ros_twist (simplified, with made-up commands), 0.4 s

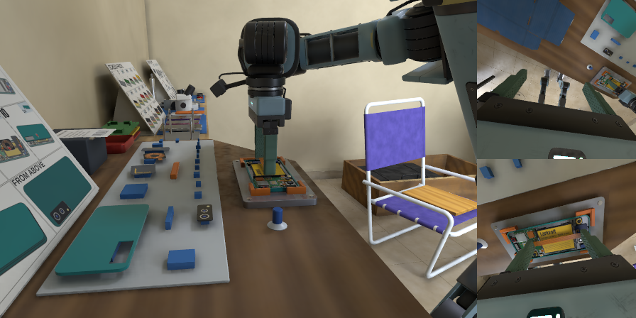R 412 -290 37, 0 0 -100, -25 -97 0, 90. L 500 73 284, 0 0 -100, 0 -100 0, 110. Base. Camera 669 261 226, -33 -90 -30, -94 35 -1

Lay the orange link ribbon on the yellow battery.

right_twist: {linear: {x: 0.000, y: -0.001, z: -0.007}, angular: {x: 0.00, y: 0.00, z: 0.00}}
right_gripper: {position: 0.087}
left_twist: {linear: {x: 0.000, y: 0.000, z: 0.000}, angular: {x: 0.00, y: 0.00, z: 0.00}}
left_gripper: {position: 0.110}
cmd_vel: {linear: {x: 0.000, y: 0.000}, angular: {z: 0.000}}
